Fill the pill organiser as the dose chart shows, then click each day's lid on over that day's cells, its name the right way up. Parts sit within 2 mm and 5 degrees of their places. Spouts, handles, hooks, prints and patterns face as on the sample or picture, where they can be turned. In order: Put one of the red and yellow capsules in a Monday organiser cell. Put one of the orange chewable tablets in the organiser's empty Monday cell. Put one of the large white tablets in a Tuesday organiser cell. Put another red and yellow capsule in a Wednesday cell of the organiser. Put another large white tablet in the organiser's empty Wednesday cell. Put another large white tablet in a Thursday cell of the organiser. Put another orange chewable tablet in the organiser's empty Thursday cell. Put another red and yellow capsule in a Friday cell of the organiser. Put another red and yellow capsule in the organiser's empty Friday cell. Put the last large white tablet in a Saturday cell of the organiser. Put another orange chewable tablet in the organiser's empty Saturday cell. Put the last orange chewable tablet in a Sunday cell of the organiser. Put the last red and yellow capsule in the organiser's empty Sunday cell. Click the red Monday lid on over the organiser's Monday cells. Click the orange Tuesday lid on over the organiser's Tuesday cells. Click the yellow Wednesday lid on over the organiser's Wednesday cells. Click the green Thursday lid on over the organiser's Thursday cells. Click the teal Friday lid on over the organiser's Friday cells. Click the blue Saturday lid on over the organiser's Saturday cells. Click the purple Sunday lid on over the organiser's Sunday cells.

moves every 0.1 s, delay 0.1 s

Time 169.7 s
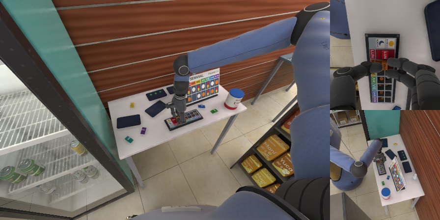C548 R520664381500600500465500594009t500483658i515514659m485514660e617533370

Rt500501500i500499501m500499500
Rt500499500i500501502m500502501
Rt500498500i500503502m500504501
Rt500497500i500505502m500505501
Rt500497500m500505501
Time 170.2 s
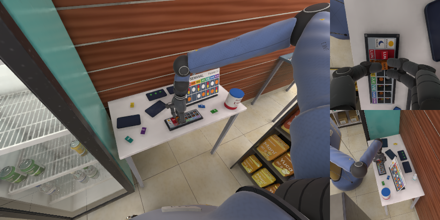C548 R520665382500600500466500594011t500481658i515514657m485515660e617534370

Ri500505503m500503500
Ri500506504
Ri500507504
Ri500508505
Ri500508505
R499502500501498500500i500509506
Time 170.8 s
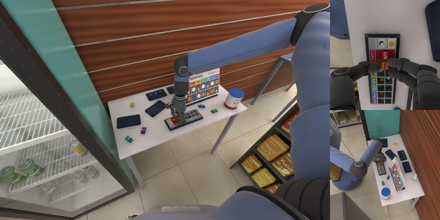C548 R520665381500600499465500594016t500478658i515515656m485519660e617534370

R499504500501496500500i500509506
R499506499500496499500i500504502m500501500
R499508499i500501501m500502500
R499510499
R499512499t500501501i500500502m500503502
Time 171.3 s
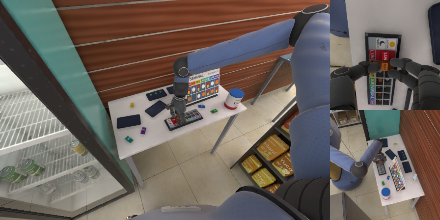C548 R520666382500600500461500592019t500478657i515521659m485518659e617535371

R500513498i500501502m500501502
R500514498t500503500i500499501m500500501
Rt500504500i500498500m500498500
hold
hold
